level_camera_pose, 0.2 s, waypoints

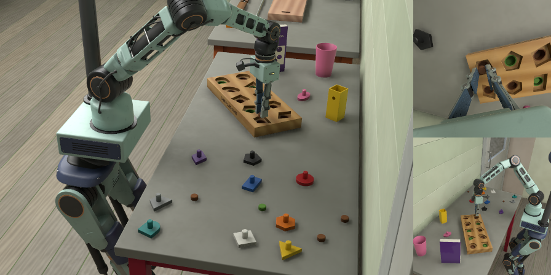R 192 961 1778, 0 100 -1, -43 1 90, 21. Base. Camera 1949, 0 52 86, 100 -1 0
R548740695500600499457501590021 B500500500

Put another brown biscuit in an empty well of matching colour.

R548741696500600500457500590019
